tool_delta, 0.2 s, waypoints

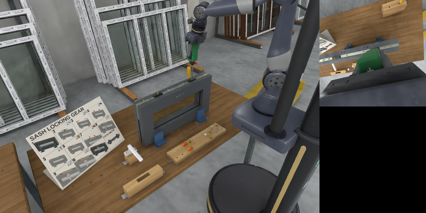R 154 428 1112, -16 97 19, 76 0 65, 42. Base. Camera 1629, -3 57 82, 100 6 0

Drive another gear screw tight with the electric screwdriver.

R503498487500500498490 B500500500
